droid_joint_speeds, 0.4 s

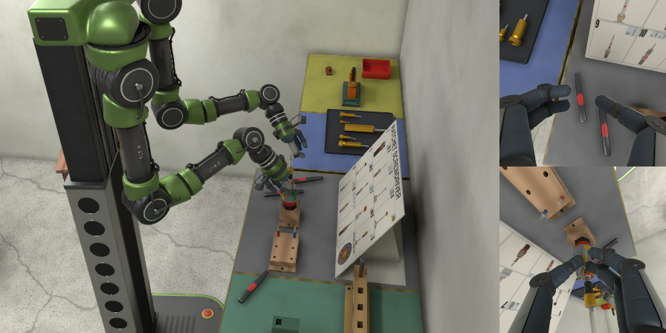R joints -40 -6 109 -32 -76 -98, 439 31 1029, 16 32 -93, -83 56 5, 3, tips 0 -7 146, 12 17 146, -12 9 146. L joints 22 -7 98 50 -81 51, 522 280 983, 58 0 -82, 0 -100 0, 32, tips 0 25 130, 12 -24 131, -12 -24 131. Torso joints 832. Base. Camera 424 -1361 2223, -4 78 -62, 100 4 -2

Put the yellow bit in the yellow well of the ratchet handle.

[-0.14, 0.13, -0.15, -0.10, 0.08, -0.45, 1.00, 0.000, 0.000, 0.000, 0.000, 0.000, 0.000, 0.000, 0.000, 0.000, 0.00, 0.00, 0.00, 0.00, 0.00, 0.00, 0.75, 0.000, 0.000, 0.000, 0.000, 0.000, 0.000, 0.000, 0.000, 0.000, 0.000, 0.000, 0.000, 0.000]
